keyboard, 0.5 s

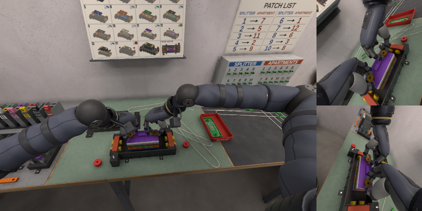R -12 421 347, 0 100 0, -96 0 28, 16, tips 15 32 123, 24 64 125, 6 63 125, -10 41 63, -21 39 57. L -115 422 336, -1 100 -1, -43 -1 -90, 17, tips 16 -31 124, 24 -63 125, 7 -63 125, -10 -40 62, -21 -39 56. Base. Head -20 39. Camera 518, 0 63 78, 100 0 0

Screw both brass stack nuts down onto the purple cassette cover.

R> a1 s1 e48 x15 ring 0 0 -4 little 1 1 -3 L> w1 e48 x15 middle 0 1 -1 ring 0 0 -3 little -1 0 -2
